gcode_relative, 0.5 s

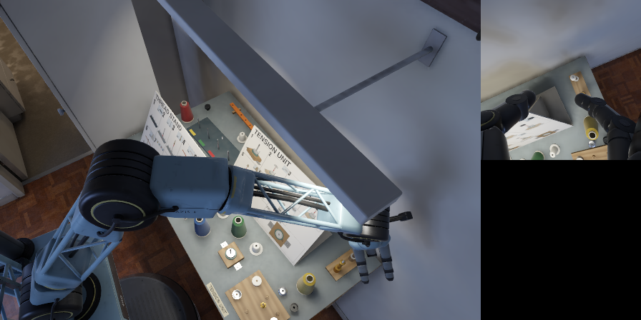R 862 -215 1122, 40 11 -91, -31 -92 -25, 59, tips 0 -51 176, 30 125 157, 0 32 178, -30 125 157. Base. Camera 419 -375 1982, 23 51 -83, 90 -44 -2

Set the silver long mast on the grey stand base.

G91 G1 X24.0 Y-3.1 Z-66.2 A-5.0 B19.6 C-14.5 S33.3
M100 (thumb) 0.0 16.9 0.2
M100 (middle) 0.0 -1.1 0.0
